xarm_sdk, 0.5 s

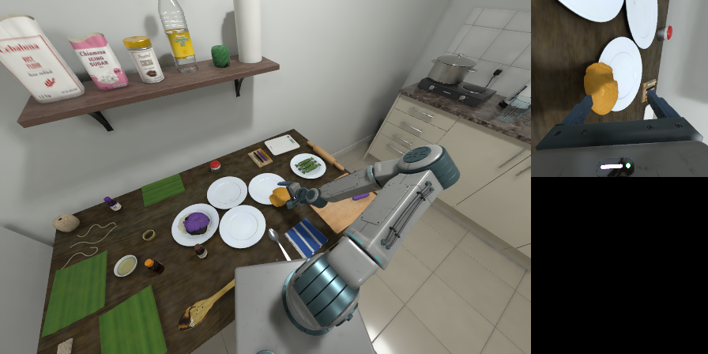R 524 -26 100, 64 42 -64, 52 37 77, 99. Base. Camera 1 139 839, 65 -8 -75, -13 -99 0
arm.set_servo_cartesian([524.1, -25.8, 99.7, 129.9, 0.8, 124.1])
arm.set_gripper_position(769)
base.move(0.0, 0.0, 0.0)

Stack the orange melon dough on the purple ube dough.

arm.set_servo_cartesian([498.2, -43.7, 78.8, 114.8, 0.8, 124.0])
